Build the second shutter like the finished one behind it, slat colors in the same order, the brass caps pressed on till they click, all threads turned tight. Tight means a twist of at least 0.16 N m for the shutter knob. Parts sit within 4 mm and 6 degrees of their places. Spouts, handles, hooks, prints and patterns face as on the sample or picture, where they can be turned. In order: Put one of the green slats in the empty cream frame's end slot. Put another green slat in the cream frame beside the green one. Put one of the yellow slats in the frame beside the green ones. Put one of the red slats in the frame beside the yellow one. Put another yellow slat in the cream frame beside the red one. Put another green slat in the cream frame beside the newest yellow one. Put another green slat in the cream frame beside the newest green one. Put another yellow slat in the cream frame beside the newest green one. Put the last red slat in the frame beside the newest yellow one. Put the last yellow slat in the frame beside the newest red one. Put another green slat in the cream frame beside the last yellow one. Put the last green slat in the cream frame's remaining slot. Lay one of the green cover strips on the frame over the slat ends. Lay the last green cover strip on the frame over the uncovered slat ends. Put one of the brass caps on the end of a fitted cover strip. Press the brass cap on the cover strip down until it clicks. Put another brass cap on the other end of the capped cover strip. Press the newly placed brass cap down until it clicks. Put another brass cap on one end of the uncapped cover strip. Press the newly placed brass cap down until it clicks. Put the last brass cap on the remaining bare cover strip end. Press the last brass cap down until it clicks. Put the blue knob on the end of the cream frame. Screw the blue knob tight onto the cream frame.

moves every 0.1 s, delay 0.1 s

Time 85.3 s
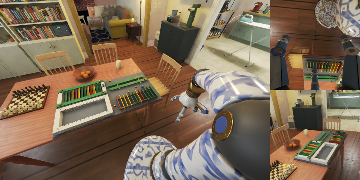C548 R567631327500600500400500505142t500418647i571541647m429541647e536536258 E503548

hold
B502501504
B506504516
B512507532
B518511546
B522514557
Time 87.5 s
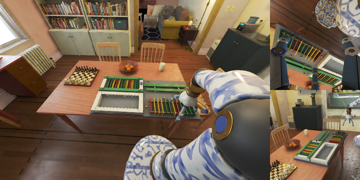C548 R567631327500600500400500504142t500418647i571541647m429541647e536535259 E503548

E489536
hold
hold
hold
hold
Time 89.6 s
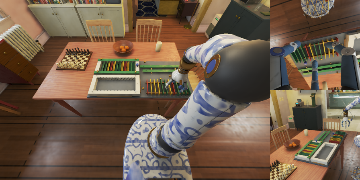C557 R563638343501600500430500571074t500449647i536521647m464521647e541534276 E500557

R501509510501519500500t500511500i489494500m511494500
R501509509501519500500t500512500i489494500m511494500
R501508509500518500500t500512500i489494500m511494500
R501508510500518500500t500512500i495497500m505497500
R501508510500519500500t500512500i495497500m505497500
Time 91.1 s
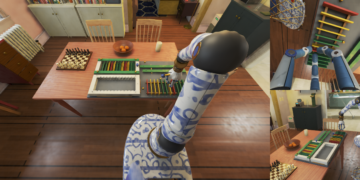C557 R565652359500600499530501595017t500482646i514508645m486508646e545541297 E500557

R500509510500519500500
R501508510500519500500
R501508509500519500500
R501508509500519500500
R501508510501518500500
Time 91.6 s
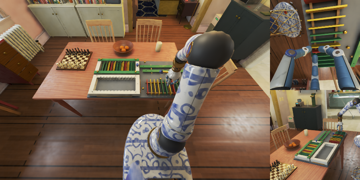C557 R565657364500600499562501579022t500481647i517509646m484510646e545544304 E500557

R501509510501518500500
R502509509500519499500
R501508510500519499500
R500508510500519500500
R501509509500519500500
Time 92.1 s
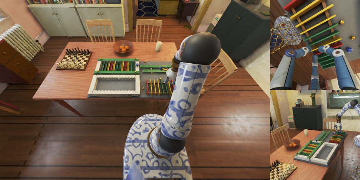C557 R566662370500600499585500552022t500481647i517509646m484510646e543548310 E500557

R501510509501519500500
R501510509501518500500
R501511509500518500500
R501514510500519500500
R501516509500518500500
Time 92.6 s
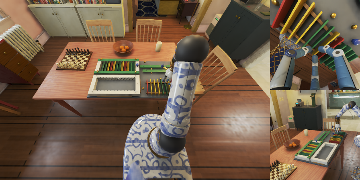C557 R566668375499600499598501519022t500481647i517509646m484510646e542553317 E500557

R501515507500513499500
R500514504501508499500
R500509502501504500500
hold
hold
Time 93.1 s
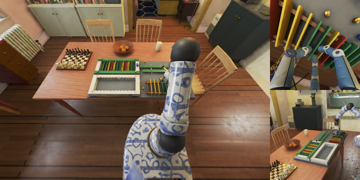C557 R566675378500600499600500500022t500481647i517509646m484510646e541558323 E500557

hold
R502503500
R504507500
R506513501
R507517501501501499500
R505517501
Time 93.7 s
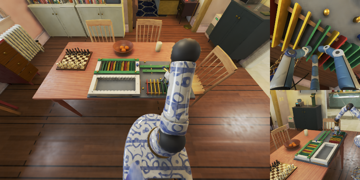C557 R568678378500600500600500501022t500481647i517509646m484510646e542560324 E500557

R502514500
R500510500
R500508499
R500505499
R500501500
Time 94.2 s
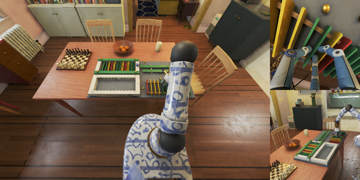C557 R569685378500600500600500500022t500481647i517509646m484510646e543564327 E500557

hold
hold
Rt500504499i498499500m502499500
Rt500506499i496498500m504498500
hold
Rt500504500i496498500m504497500
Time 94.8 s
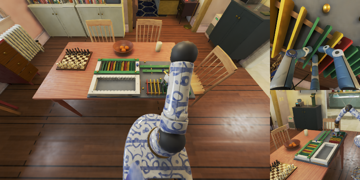C557 R569685378500600500600500500018t500484646i515509646m485509646e543564327 E500557

Rt500504500i496498500m504497500
Rt500504500i496497500m504497500
Rt500499500i500499500m505497500
Rm505497500
Rm506496499
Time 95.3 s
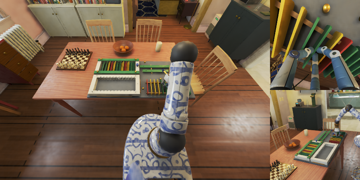C557 R569685378500600500600500500009t500487647i511507647m490507647e543564327 E500557

Rt500507497i492495496m507495495
Rt500517491i480488487m518488485
Rt500526484i471483476m527483474
R500499500t500527482i471483474m528482473
R500494500t500526483i472483475
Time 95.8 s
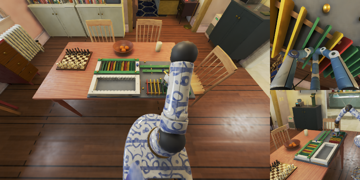C557 R569685378500600500600500500001t500488646i507504644m496504645e543564327 E500557

R500486500i473483476
R499474500
R497465500
R485465501500500503500
R471471502499500505500
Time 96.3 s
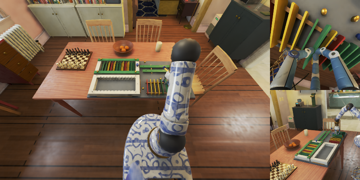C557 R569675378500600501600500500001t500489646i506505644m496505645e542559323 E500557

R458483502499500506500
R450495503499500507500
R447500503499500508500
R448501503499500508500
R448501502500499508500
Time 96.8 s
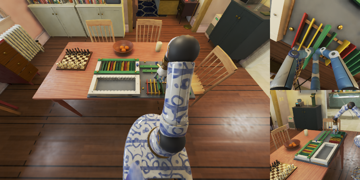C557 R546667379489599499599511500001t500489646i506505644m496505645e535554318 E500557

R447501503500499508500
R447501503500500508500
R448501503499500509500
R449501503499500509500
R448501503500500508500
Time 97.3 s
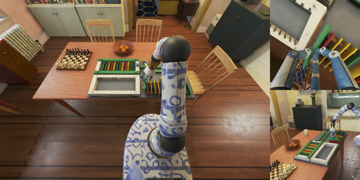C557 R517668381475597498597525500001t500489646i506505644m496505645e529555319 E500557

R447501502500500508500
R447500502500500508500
R448501503500500508500
R447501503500500509500
R448500503500500509500
